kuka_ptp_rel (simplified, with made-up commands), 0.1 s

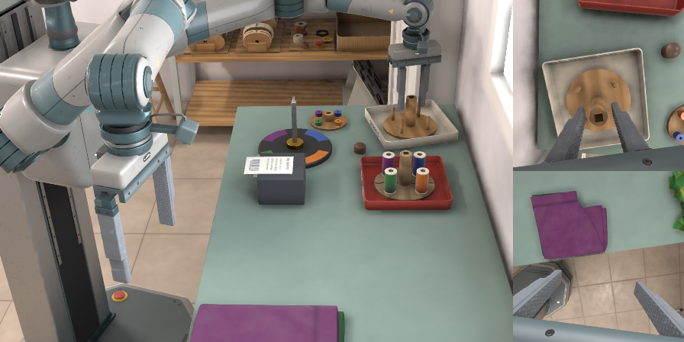R joints 131 -11 99 88 50 91 105, 515 -506 366, 0 0 -100, 0 -100 0, 128. L joints 100 52 -107 56 -80 86 -57, 696 579 81, 0 0 -100, -86 -51 0, 46. Torso joints 568. Base. Camera 1014 -1248 1031, -33 78 -53, 93 36 -5

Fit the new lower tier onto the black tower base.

L: PTP_REL {A1 -0.10, A2 0.16, A3 0.01, A4 0.22, A5 -0.05, A6 -0.13, A7 0.07}
